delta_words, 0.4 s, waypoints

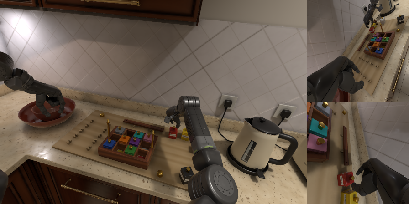R 150 490 656, 28 94 19, -56 0 83, 14, tips 16 26 124, 15 67 126, 7 43 74, -10 41 66, -22 39 60. L -359 365 516, 0 100 -1, -72 0 -70, 14, tips 15 -26 124, 15 -68 125, 7 -43 74, -10 -40 66, -22 -39 59. Base. Camera 588, 4 49 87, 100 -8 0

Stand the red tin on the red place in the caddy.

R left 1 down 19 away 1 close 12t499507500i501489500m500500500r500500499l500500500 L right 0 open 1t500500500i500500500m500500499r500500500l500500500 B500500500
